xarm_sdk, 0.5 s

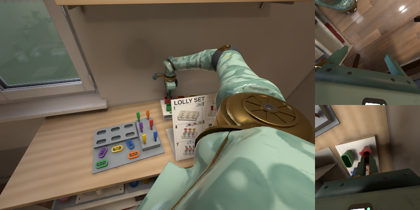R 411 -615 913, 0 0 -100, 68 -74 0, 11. L 323 430 799, 0 0 -100, 0 100 0, 110. Base. Head -54 43. Camera 103 -68 1415, 43 -60 -68, -81 -58 0
right.set_servo_cartesian([410.7, -615.5, 913.1, 179.9, 0.2, 42.6])
right.set_gripper_position(82)
left.set_servo_cartesian([323.2, 430.1, 798.7, 180.0, 0.0, -180.0])
left.set_gripper_position(850)
base.move(0.0, 0.0, 0.0)
head.move(-54.2, 42.7)

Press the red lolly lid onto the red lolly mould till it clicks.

right.set_servo_cartesian([411.4, -615.4, 917.0, 180.0, 0.2, 42.6])
right.set_gripper_position(214)
left.set_servo_cartesian([323.2, 430.3, 798.5, 180.0, 0.0, -180.0])
